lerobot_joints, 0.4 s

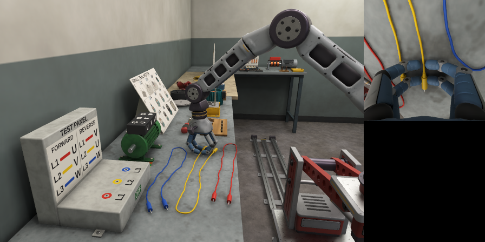R joints 111 45 86 0 54 -1, 91 -575 -1, 3 9 -100, -33 -94 -9, 7, tips 18 -13 131, 18 10 130, -18 12 131, -18 -13 131. Torso joints 318. Base. Camera 1052 -494 458, -93 -16 -32, -16 99 -1
{"j1.pos": 110.7, "j2.pos": 45.4, "j3.pos": 86.1, "j4.pos": -0.2, "j5.pos": 53.8, "j6.pos": -1.5, "grip.pos": 6, "thumb_x.pos": 18.4, "thumb_y.pos": -13.4, "thumb_z.pos": 130.6, "index_x.pos": 18.4, "index_y.pos": 9.7, "index_z.pos": 130.4, "middle_x.pos": -18.4, "middle_y.pos": 12.4, "middle_z.pos": 130.9, "ring_x.pos": -18.4, "ring_y.pos": -12.8, "ring_z.pos": 131.0, "t1.pos": 318.0, "forward.pos": 0.0, "left.pos": 0.0, "turn_left.pos": 0.0}

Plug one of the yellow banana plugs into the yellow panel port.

{"j1.pos": 110.8, "j2.pos": 45.4, "j3.pos": 86.1, "j4.pos": -0.2, "j5.pos": 53.8, "j6.pos": -1.5, "grip.pos": 0, "thumb_x.pos": 18.4, "thumb_y.pos": -6.9, "thumb_z.pos": 130.7, "index_x.pos": 18.4, "index_y.pos": 1.9, "index_z.pos": 130.5, "middle_x.pos": -18.4, "middle_y.pos": 13.9, "middle_z.pos": 130.4, "ring_x.pos": -18.4, "ring_y.pos": -14.0, "ring_z.pos": 130.4, "t1.pos": 318.0, "forward.pos": -0.1, "left.pos": 0.0, "turn_left.pos": 0.0}
